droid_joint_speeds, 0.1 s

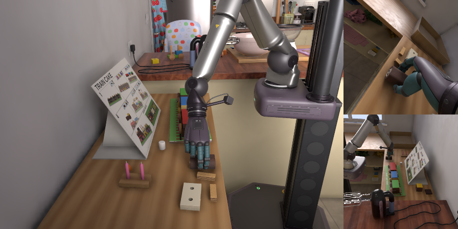R joints -39 42 11 103 -118 -26 69, 313 432 25, 0 0 -100, -21 98 0, 43, tips 15 18 124, 24 76 125, 6 76 125, -10 41 62, -21 40 56. Torso joints 644. Base. Camera 203 1124 494, 26 -88 -40, -96 -27 -4

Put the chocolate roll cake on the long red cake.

[-0.05, -0.27, -0.10, 0.15, 0.06, 0.05, 0.28, 0.71, 0.000, 0.000, 0.000, 0.000, 0.000, 0.000, 0.000, 0.000, 0.000, 0.000, 0.000, 0.000, 0.000, 0.000, 0.000, 0.000, 0.000, 0.000, 0.00]
